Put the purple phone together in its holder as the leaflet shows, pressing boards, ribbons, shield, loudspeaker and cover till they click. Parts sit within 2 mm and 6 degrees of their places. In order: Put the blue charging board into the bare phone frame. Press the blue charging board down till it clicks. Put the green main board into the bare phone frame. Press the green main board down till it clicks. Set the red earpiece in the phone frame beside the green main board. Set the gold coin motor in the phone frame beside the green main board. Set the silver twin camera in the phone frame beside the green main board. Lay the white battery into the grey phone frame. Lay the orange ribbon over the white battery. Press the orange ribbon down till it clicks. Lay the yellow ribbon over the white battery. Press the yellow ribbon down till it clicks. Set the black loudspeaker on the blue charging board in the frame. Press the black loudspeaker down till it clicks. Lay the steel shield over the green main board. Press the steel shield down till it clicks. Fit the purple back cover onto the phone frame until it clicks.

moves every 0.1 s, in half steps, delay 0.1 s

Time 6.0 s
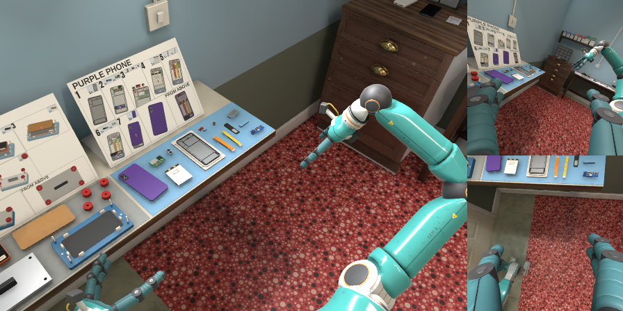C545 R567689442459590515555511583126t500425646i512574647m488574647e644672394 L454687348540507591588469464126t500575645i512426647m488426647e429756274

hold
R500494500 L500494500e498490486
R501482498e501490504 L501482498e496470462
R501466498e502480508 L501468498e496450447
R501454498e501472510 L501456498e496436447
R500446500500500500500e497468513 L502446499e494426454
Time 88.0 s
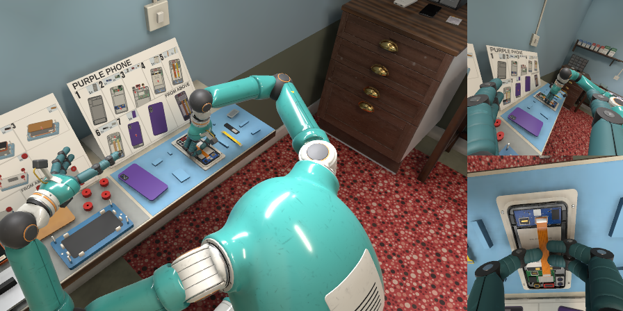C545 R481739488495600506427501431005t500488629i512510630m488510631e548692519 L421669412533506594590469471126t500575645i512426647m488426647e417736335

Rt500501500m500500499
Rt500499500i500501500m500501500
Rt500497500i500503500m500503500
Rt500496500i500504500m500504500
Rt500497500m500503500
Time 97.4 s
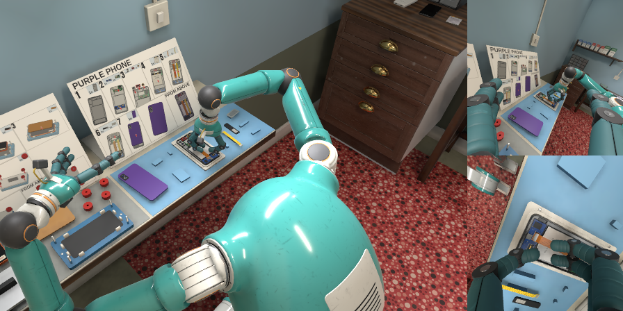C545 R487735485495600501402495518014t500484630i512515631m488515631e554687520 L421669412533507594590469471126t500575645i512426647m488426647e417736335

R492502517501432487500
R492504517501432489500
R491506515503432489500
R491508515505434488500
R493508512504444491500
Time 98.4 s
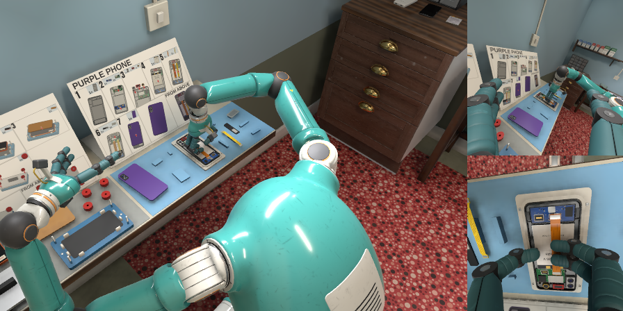C545 R484738491507600506429509430014t500484630i512515631m488515631e547690518 L421669412533506594590469471126t500575645i512426647m488426647e417736335

Re502490499
R500500500
hold
hold
R500502500
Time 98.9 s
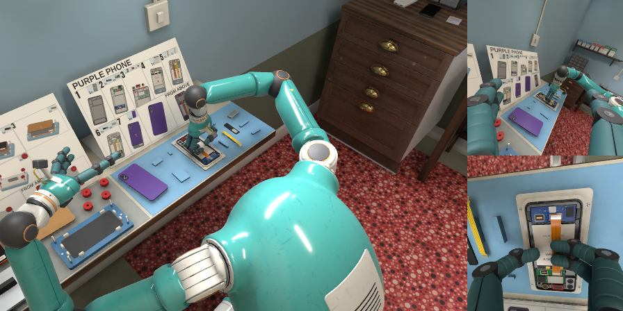C545 R484738491507600506429509430014t500484630i512515631m488515631e547689518 L421669412533507594590469471126t500575645i512426647m488426647e417736335

R500504500
R500506500
R500506500
R500508500
R501510502
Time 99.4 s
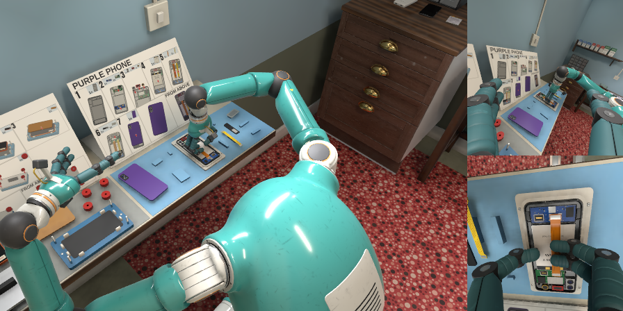C545 R484738491507600506429509430013t500484630i512514630m488514630e547689518 L421669412533506594590469471126t500575645i512426647m488426647e417736335

R501512502m500502501
R501514502
R501516502i500502502
R502516501m500503503
Ri500503504
R503516503i500504504m500504504
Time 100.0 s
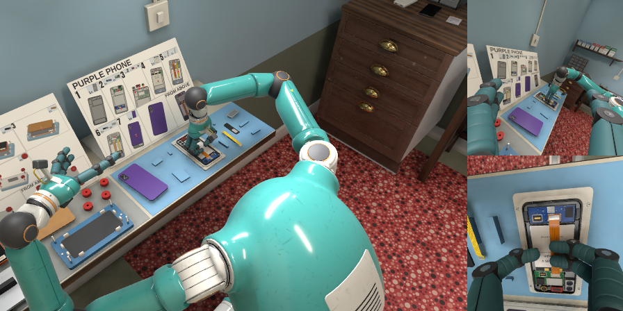C545 R484739491506600506429508430012t500484630i512513628m488513629e547690518 L421669411533506594590469471126t500575645i512426647m488426647e417736335

Ri500504505
Rm500505504
R503514503i500504504m500504503
R503510503t500501500i500502503m500502503
R502504501i500502504m500502503
R501496502m500502503
R503492503m500502503
R513486509499500502500i500501502
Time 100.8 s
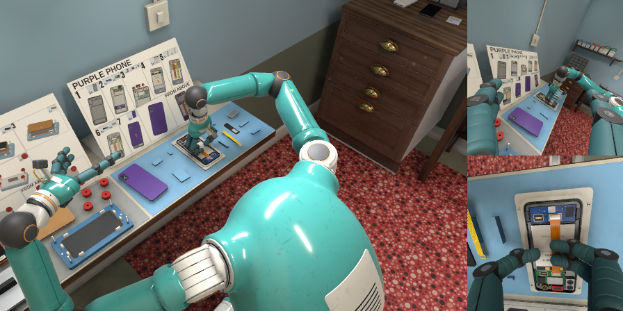C545 R484738491506600506429509430013t500485629i512515631m488515631e547689518 L421669412533506594590469471126t500575645i512426647m488426647e417736335

R527482516497500505500i500499500m500499499
R546486525497502505500i500499498
R562490533495502503500m500498498
R573496541495502503500
R575502542495502503500
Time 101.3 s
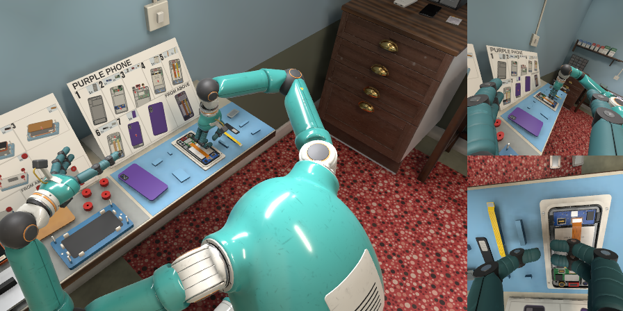C545 R493735496503600503428505431012t500485630i512514631m488515631e559688521 L421669412533506594590469471126t500575645i512426647m488426647e417736335

R565510537495502503500
R551514528497502503500
R532514519497502503500
R517510510497502503500
R507506504
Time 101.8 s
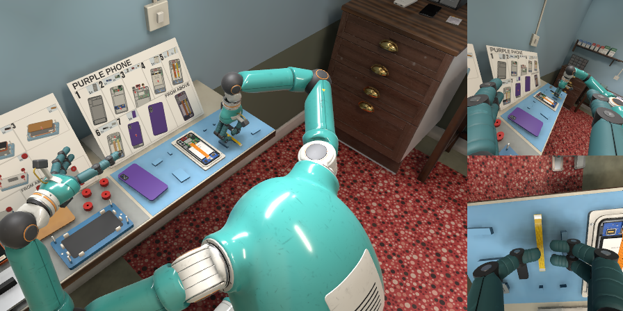C545 R508737505499600500427499432012t500485630i512514631m488514631e580688521 L421669412533506594590469471126t500575645i512426647m488426647e417736335

hold
hold
R500506500
R501510502
R499510502
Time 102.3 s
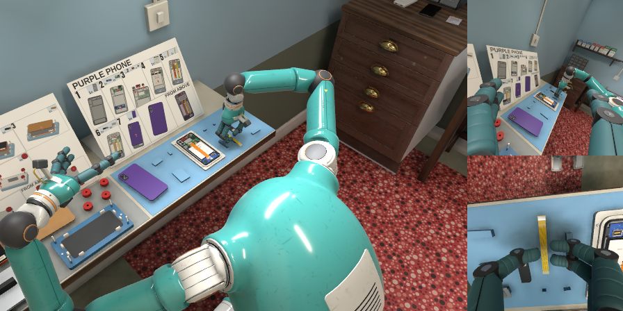C545 R509738505498600499426498433012t500485630i512515631m488514631e582688521 L421669412533506594590469471126t500575645i512426647m488426647e417736335

R498508501
R500506500
R500506500
hold
hold
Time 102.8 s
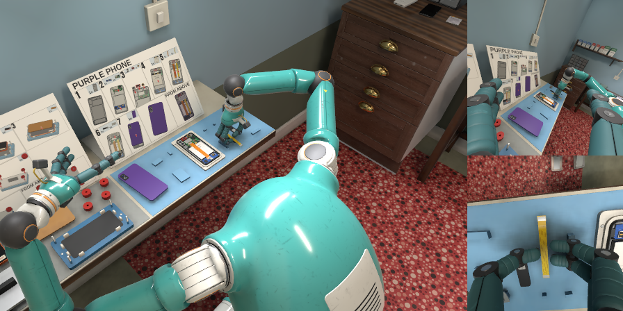C545 R509740505499600499426498433012t500485630i512515631m488514631e582689521 L421669412533506594590469471126t500575645i512426647m488426647e417736335

hold
Rt500504500i500495500m500495500
hold
Rt500504500i500495500m500495500
Rt500501500i500495500m500495500
Rt500500499i500499499m500499499
hold
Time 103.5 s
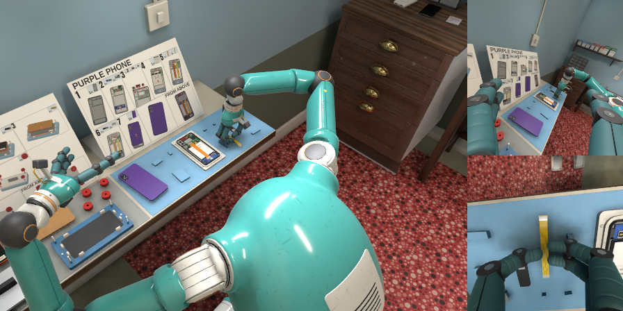C545 R509740505498600499426498433005t500488630i512510631m488510631e582689521 L421669412533506594590469471126t500575645i512426647m488426647e417736335

hold
Rt500502499i500499499m500499499
Ri500499500m500499500
hold
hold
R500500500
R500500500
Rt500501500
R500500500
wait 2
R500490500
R498478499e499484498
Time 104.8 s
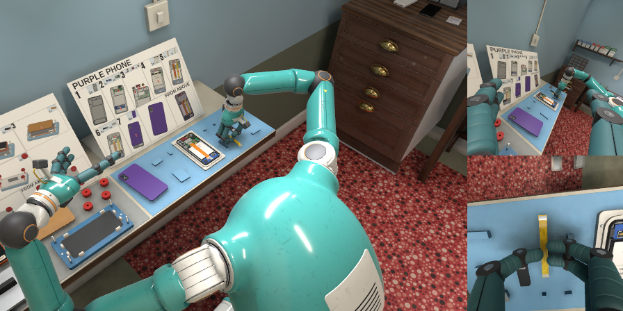C545 R509740505499600499426498433004t500489629i512510630m488509630e582689521 L421669412533506594590469471126t500575645i512426647m488426647e417736335

R488476493502498499500i500499500m500499500e484486500
R474482486502498501500
R455488477501498502500
R442490468501496502500t500501500m500499499
R432496460i500499499
